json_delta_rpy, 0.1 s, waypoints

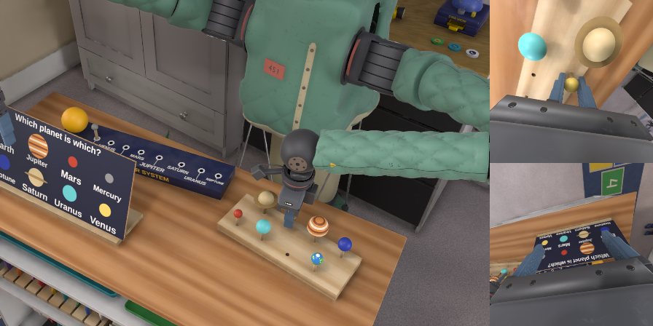R 816 -350 304, 0 0 -100, 0 -100 0, 110. L 521 180 56, 0 0 -100, -99 -13 0, 24. Camera 1276 412 985, -65 -31 -70, -47 88 5

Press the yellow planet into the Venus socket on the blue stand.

{"right": {"position": {"x": 0.4, "y": 0.0, "z": -0.4}, "rotation": {"roll": -0.1, "pitch": -0.1, "yaw": 0.0}}, "left": {"position": {"x": 0.0, "y": 0.2, "z": 7.4}, "rotation": {"roll": 0.0, "pitch": 0.3, "yaw": 0.0}, "grip": 0.00}}
